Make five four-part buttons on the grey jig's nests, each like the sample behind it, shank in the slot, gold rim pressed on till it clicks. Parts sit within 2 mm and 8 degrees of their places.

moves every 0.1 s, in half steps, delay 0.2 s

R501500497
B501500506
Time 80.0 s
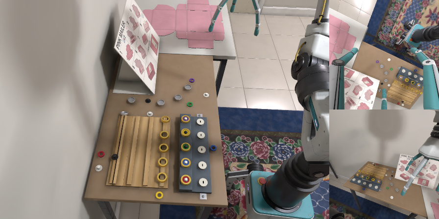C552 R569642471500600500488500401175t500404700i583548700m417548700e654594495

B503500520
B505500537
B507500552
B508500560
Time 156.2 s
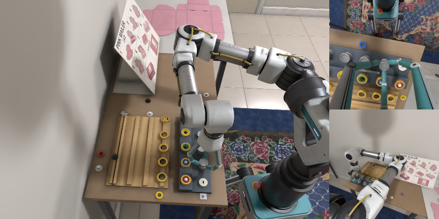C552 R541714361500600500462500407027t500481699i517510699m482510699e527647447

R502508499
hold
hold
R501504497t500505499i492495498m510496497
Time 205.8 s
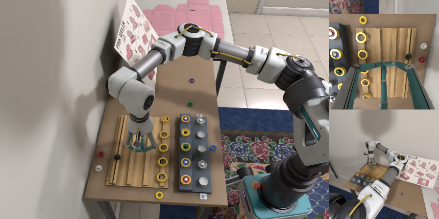C552 R491708371499600500416499554000t500493699i505503699m494503698e529646453

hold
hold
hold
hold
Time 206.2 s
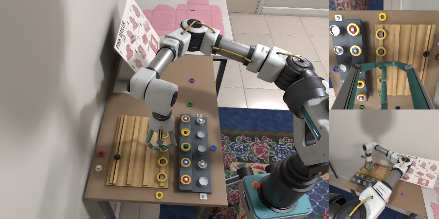C552 R502708373499600500416500554003t500492700i507504700m493504700e530647457

hold
R502498499t500495500i505503500m496503500
Rt500489500i510506500m491505500
R502494499m491505500
hold
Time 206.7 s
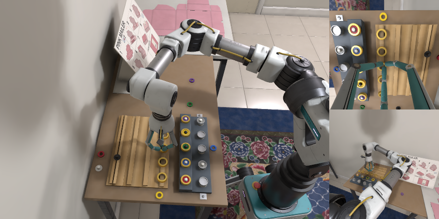C552 R502708373500600500416500554014t500486700i511507700m489507700e530647457

R501496497m498501500
hold
hold
hold
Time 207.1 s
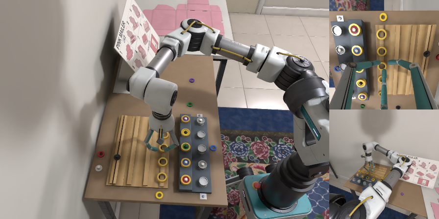C552 R502707373500600500416500554026t500481700i517510700m483510700e530646456

hold
R484496497t500499500i501500500m499500500
R460494494
R421494489
R386496486
R358500482
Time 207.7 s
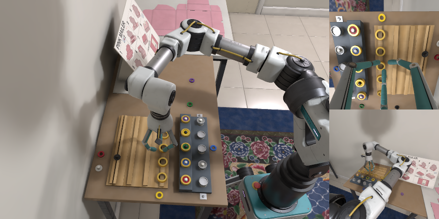C552 R498707372500600500416500554027t500480700i517510700m483510700e529646454

R347502480
R354506482
R371512484
R408522487
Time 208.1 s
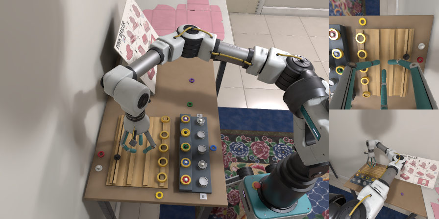C552 R473706369501600500416501554027t500480700i517510700m482510700e525646441

R443528491
R473524496
R489514499
hold
